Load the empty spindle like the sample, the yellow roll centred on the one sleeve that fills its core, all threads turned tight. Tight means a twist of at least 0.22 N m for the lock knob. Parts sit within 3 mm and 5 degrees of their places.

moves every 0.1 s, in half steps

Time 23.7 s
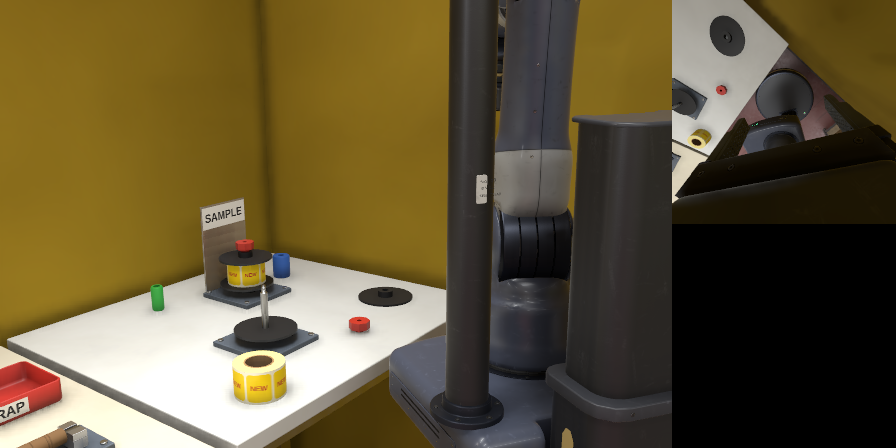C514 R567547566500600500595500532110e566473483

R500500500500500500460
R491504506500500500460
R476512517502498501460
R454522531502496501463
R436530543502494501500
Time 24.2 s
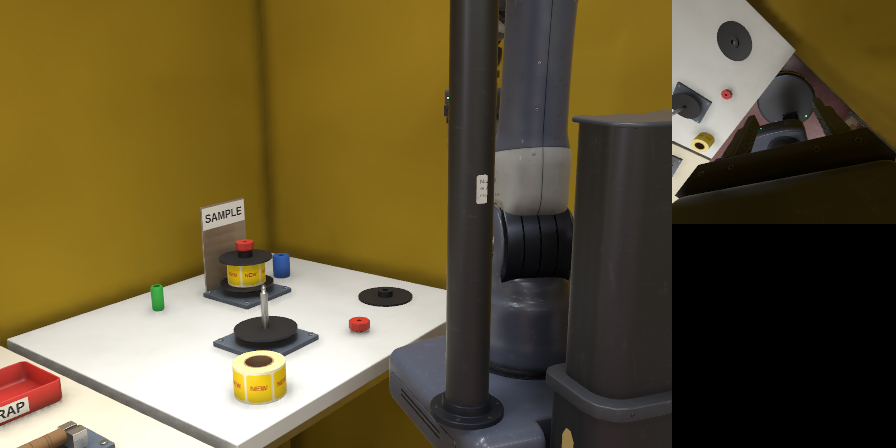C514 R562549570500600501594500533079e566473487

R423536551503492502500
R421536555505490503500
R417538557505488503500
R417538557505488503500
R418538555505488503500
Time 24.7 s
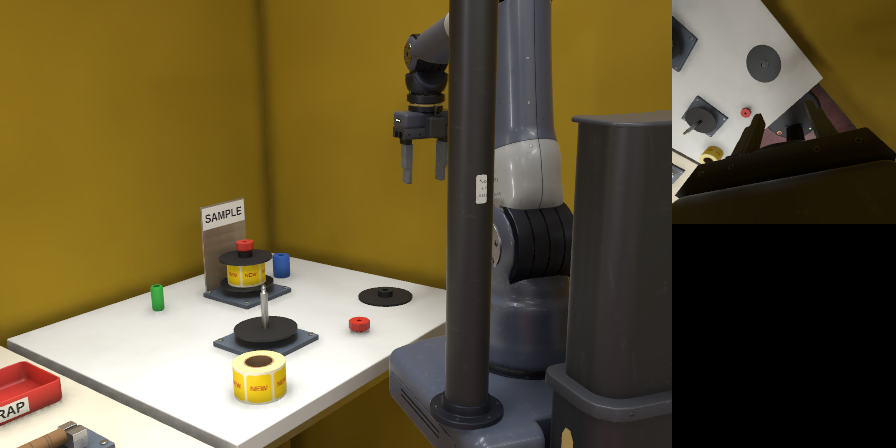C514 R537561586498600504590500543060e562474505

R418538555507488505500
R417538557507486505500
R417538557508486503500
R417538557507486505500
R417536557507486505500
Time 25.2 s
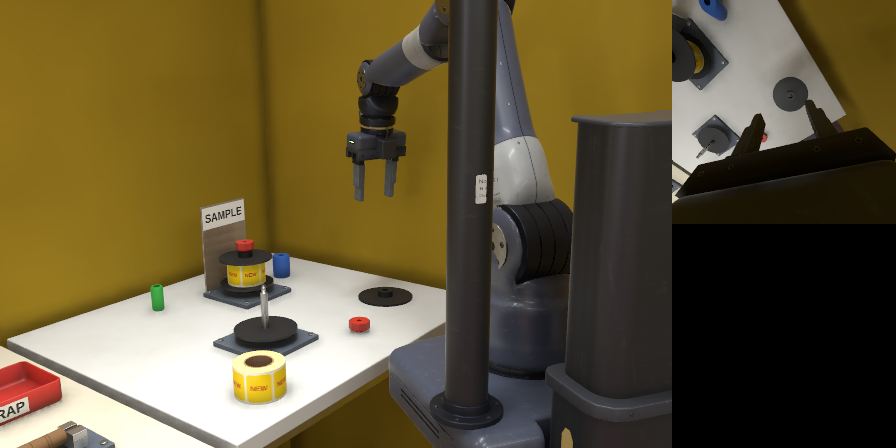C514 R516570600495600508585500553060e552480523

R417536557507484505500
R418536555507486505500
R418538555507486505500
R417538557505486506500
R418536555505488506500
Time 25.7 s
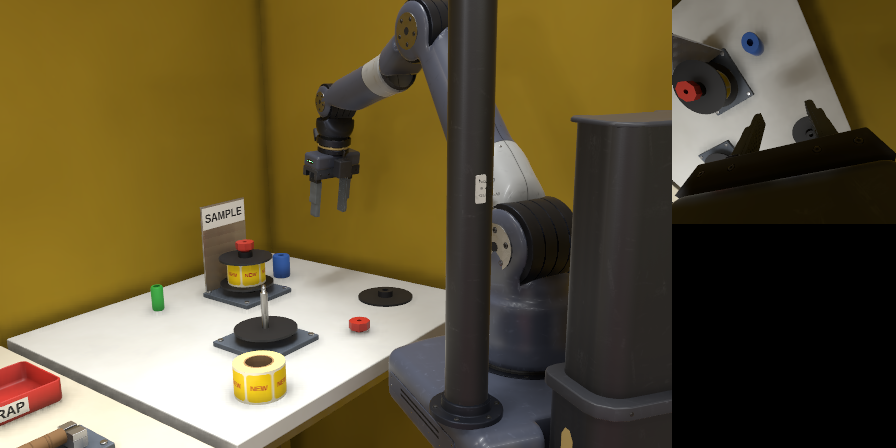C514 R490582617489599512576500565060e538492540

R418536555507488505500
R419538554505488503500
R422542553504490505500
R427550549504492505500
R442556542505492503500
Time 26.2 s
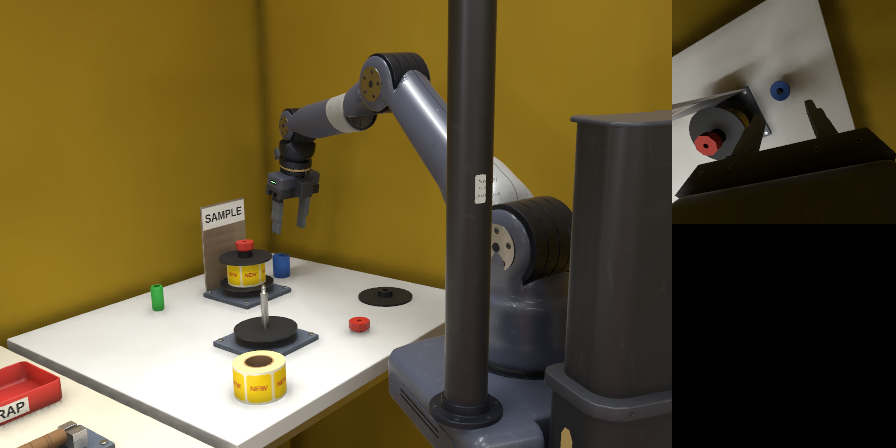C514 R469595631485598514570500572060e524512554

R461552529503494502500
R480542515
R495522504
hold
R503498499
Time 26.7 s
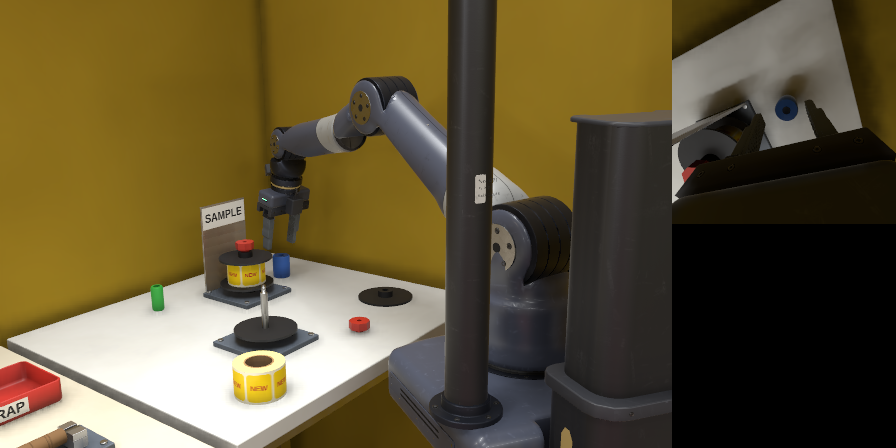C514 R464603634484598515568500573060e520522558

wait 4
R506496499
hold
hold
R501500498
R501514498
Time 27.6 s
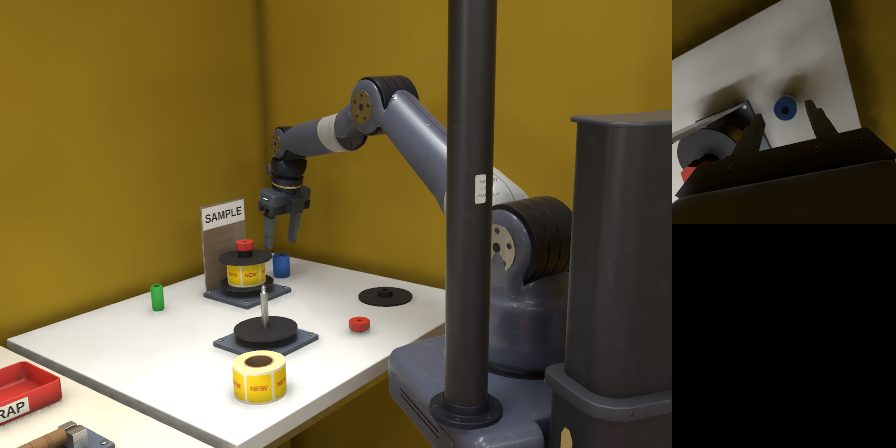C514 R465603634484598515568500573060e520522558

R502530497
R502544497
R501546498
R503538499
R503526499
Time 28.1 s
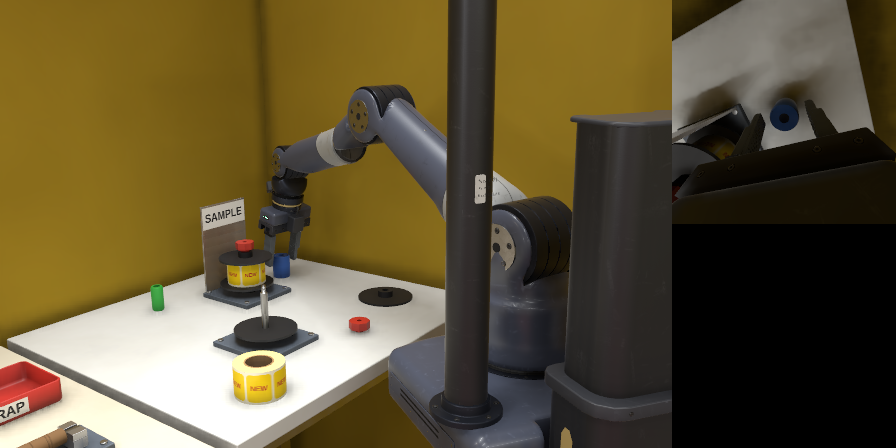C514 R465613634484598515568500573060e519526560

R503512499
hold
hold
R501498498500500500471
hold
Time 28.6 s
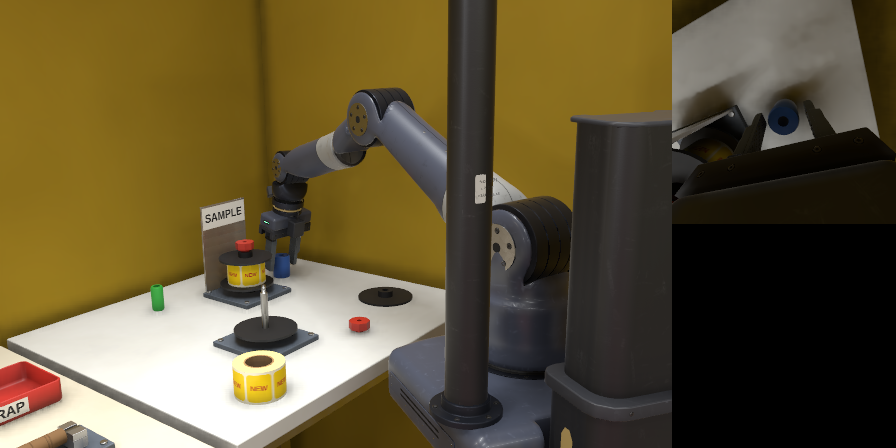C514 R465615634484598515568500573052e519527560

hold
hold
hold
hold
R504486498
R504466498502500501490
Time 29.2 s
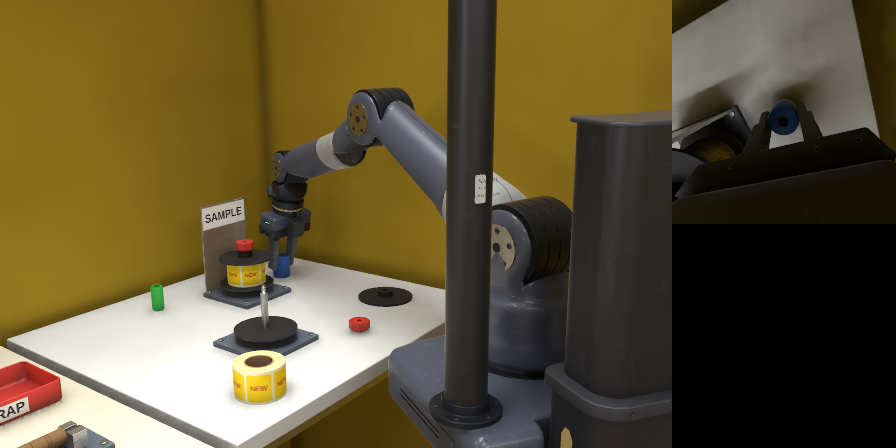C514 R465615634484598515568500573038e519526560

R504440491
R508418478
R511410459
R517420436
R520438419
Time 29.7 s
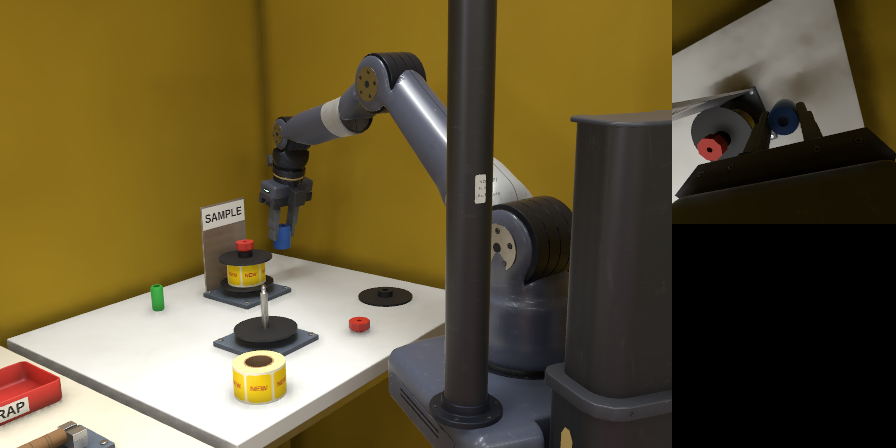C514 R467595625484597516568500573037e523510551

R523454407
R526468399
R525480393
R520488394
R513488393
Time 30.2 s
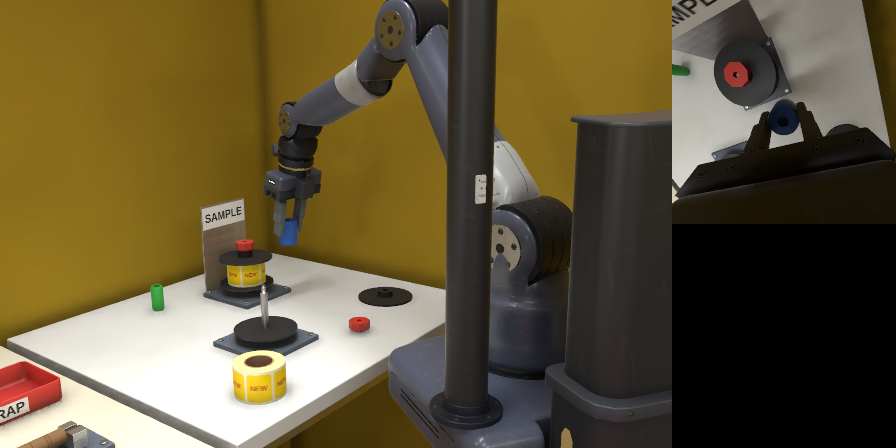C514 R473587598484597516568500573037e531490532

R506488392
R502488392
R497488391
R492488392
R488490394
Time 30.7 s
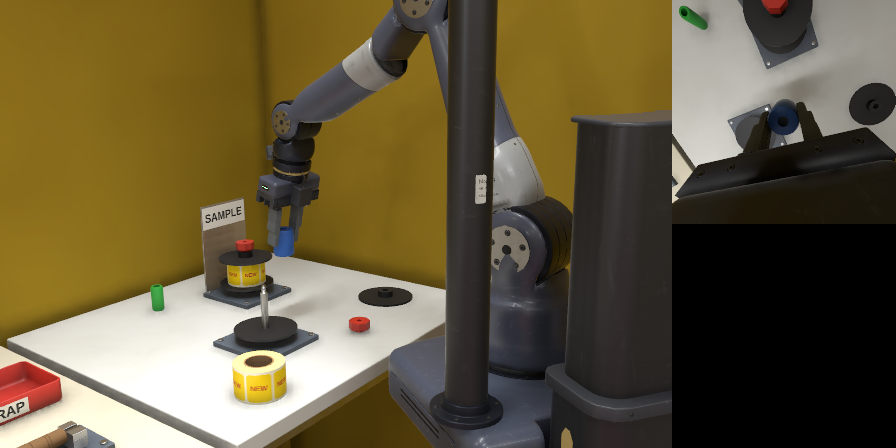C514 R472584568484597516568499573037e537481514

R483490394
R483492398
R482496403
R487504423
R494512452
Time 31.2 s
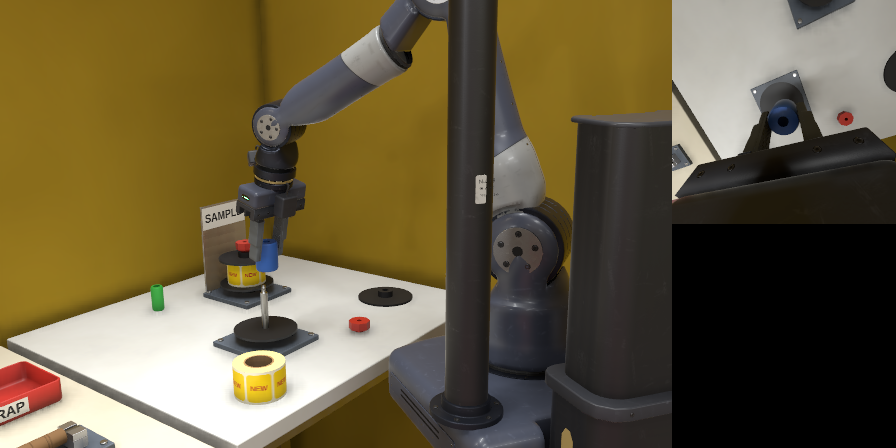C514 R467583542484597516568499573037e540478503

R497514476497498501500
hold
hold
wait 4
R502500501
hold
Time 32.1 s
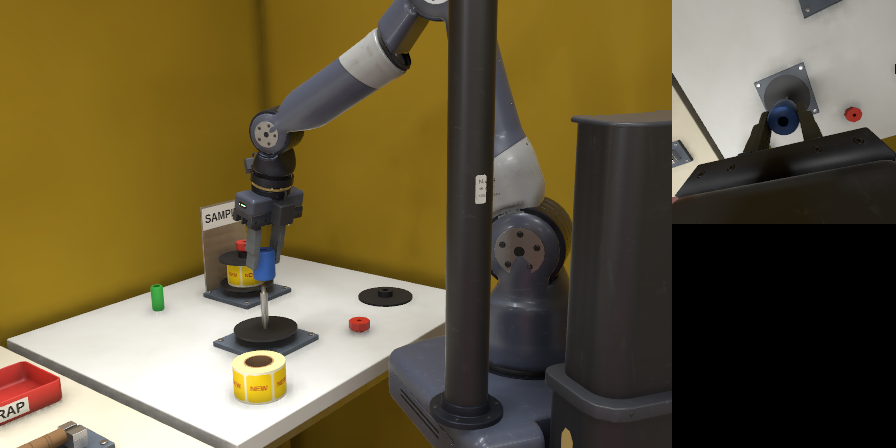C514 R467585539484598515568500574037e539478503

R502498501
hold
R502500501
R499508502
R496516502
R499518502
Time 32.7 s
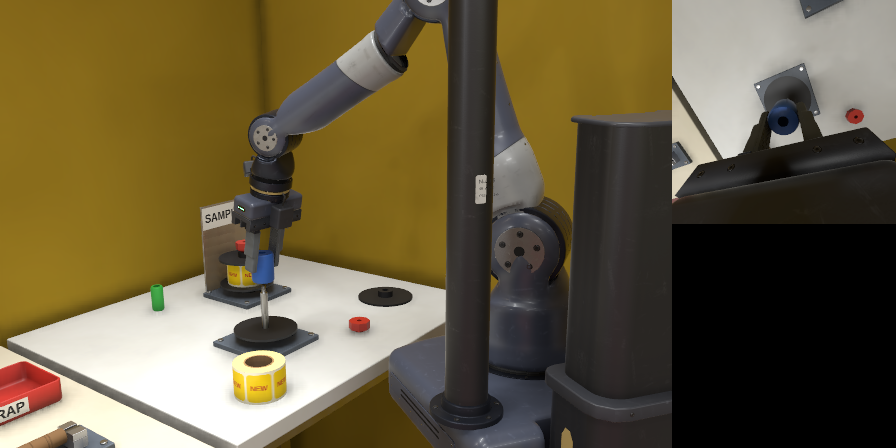C514 R466587540484598515568500574037e537479504

R502518501
R502518501
R502520501
R503524499
R503528499
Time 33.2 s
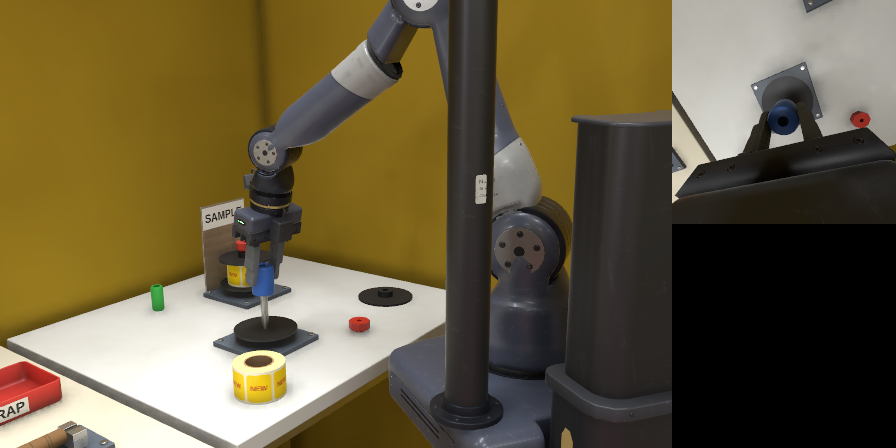C514 R466593540484598514568500574038e534480505

R502538501
R502546501
R502546501
R502542501
R502532501
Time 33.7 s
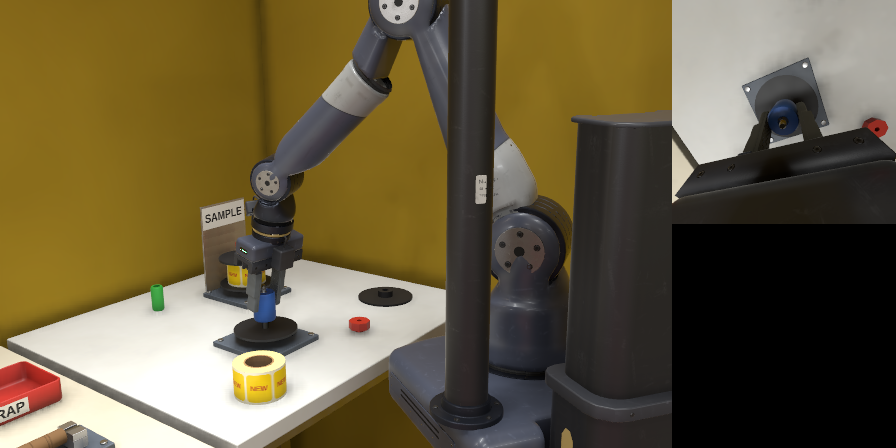C514 R466605540484598515568500574037e526484509

R502520501500502500500
R502508501
hold
hold
R502500501500500500517
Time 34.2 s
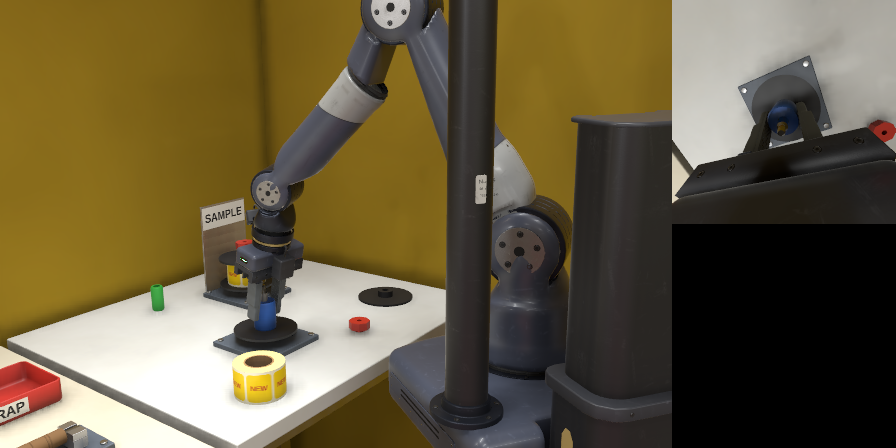C514 R466608540484598515568500573038e525485509

hold
hold
hold
R503486499500500500540
R501466498500500500540
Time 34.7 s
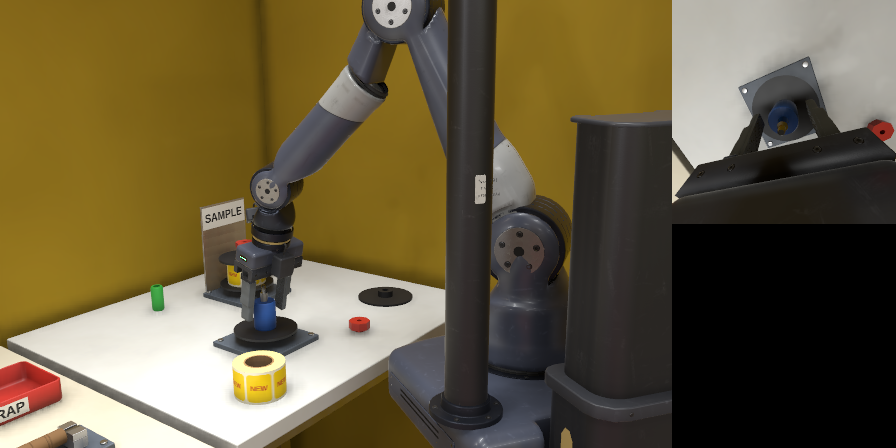C514 R466607540484598515568500573063e525485509

R504450481498500499537
R506446449495500497500
R508458418493500493500
R511482400491500489500
R513500390487500486500
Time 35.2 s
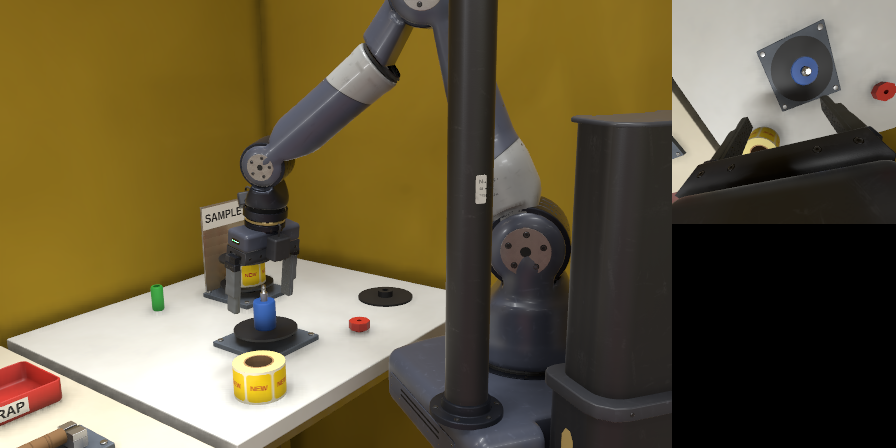C514 R467597521490599509568500573100e533480501

R512508387487500486500
R511512389488500489500
R511516396490500490500
R510520419491500492500
R507524451
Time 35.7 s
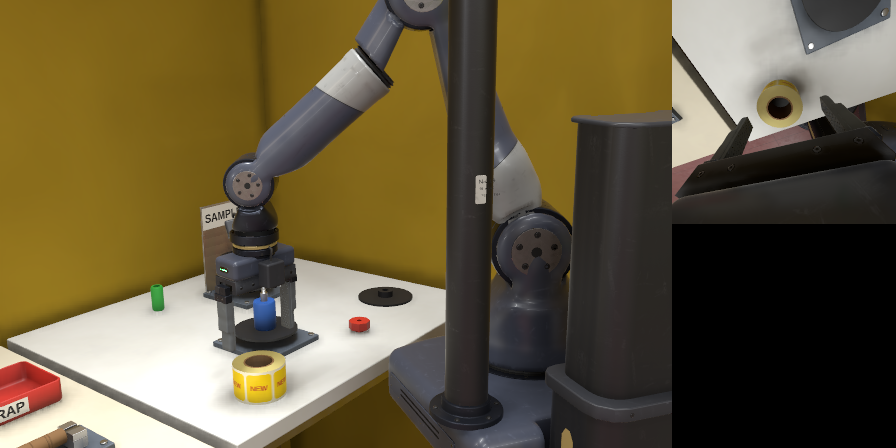C514 R470600496499600501568499573100e529481493

R503520478
R503508492
hold
hold
hold
R498516503
